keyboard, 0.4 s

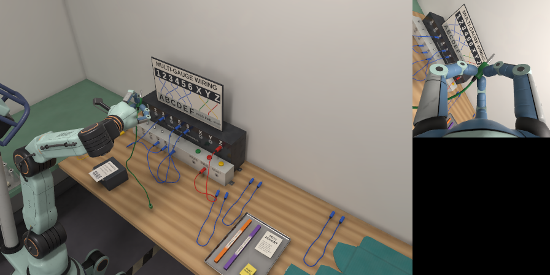R -239 630 923, 30 18 94, 85 -50 -17, 13, tips 0 -16 132, 11 6 131, -13 8 132. Base. Camera 1186, -2 65 76, 100 3 0

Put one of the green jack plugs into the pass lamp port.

> d40 f78 s39 k6 e9 j3 x13 index 1 1 1 middle 0 -1 -1
